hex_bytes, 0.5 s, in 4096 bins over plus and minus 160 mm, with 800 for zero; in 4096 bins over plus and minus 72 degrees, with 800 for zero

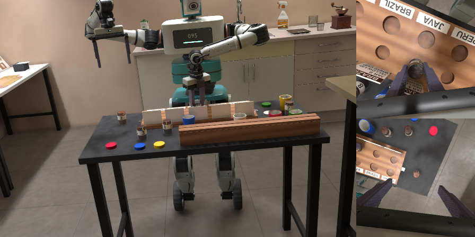R -333 322 1625, 0 100 0, -98 0 -18, 128. L 36 583 1612, -5 99 9, 87 0 50, 42. Base. Camera 642, -4 36 93, 99 10 0

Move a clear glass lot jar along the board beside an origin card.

8008008008008008000007F580086A800800800886800800800
